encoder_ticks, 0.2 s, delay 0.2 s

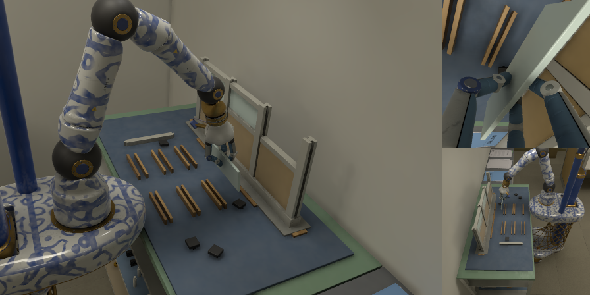R joints -2 12 3 123 -4 29 8, 489 32 153, 28 0 -96, 96 0 28, 1, tips 0 -15 145, 4 2 145, -5 2 145. Torso joints 584. Base. Camera -46 -853 818, 43 74 -51, 89 -46 9
2027,2185,2087,3444,2005,2383,2139,1,0,-15,145,4,2,145,-5,2,145,584,0,0,2048

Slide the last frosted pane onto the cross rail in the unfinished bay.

2066,2166,2084,3250,2038,2608,2068,38,0,14,126,-28,-16,110,28,-16,110,584,0,0,2048
